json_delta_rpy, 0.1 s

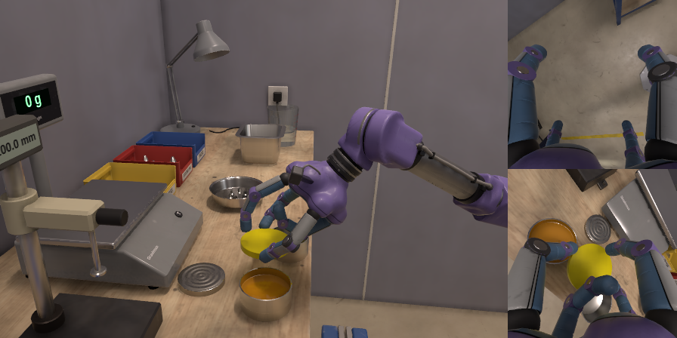R 742 -406 85, 67 -7 -74, -10 -100 0, 89, tips 0 -49 180, 45 0 179, -2 60 179, 26 0 113. L 461 412 299, 31 11 -94, 17 -98 -6, 195, tips 0 110 179, 110 0 179, 0 -110 179, -110 0 179. Camera 830 229 474, -9 -93 -37, -99 10 -1

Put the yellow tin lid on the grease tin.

{"right": {"position": {"x": -1.0, "y": 1.5, "z": 0.5}, "grip": 0.38}}
